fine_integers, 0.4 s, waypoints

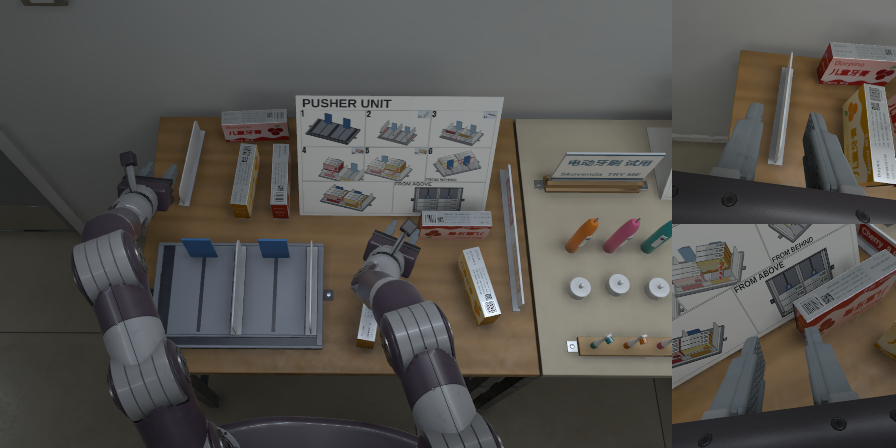R 540 -129 968, 73 -27 -63, -34 -94 1, 36. L 628 376 998, 79 -3 -61, -4 -100 0, 36. Base. Camera 21 -25 2254, 38 3 -92, 7 -100 0
54046,-12874,96814,26621,-4632,12630,3631,62835,37553,99846,28068,-618,13753,3628,0,0,0

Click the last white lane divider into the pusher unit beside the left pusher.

54061,-12852,96813,26617,-4624,12622,3631,66767,36983,95971,28064,-608,13742,2628,2,-14,-2
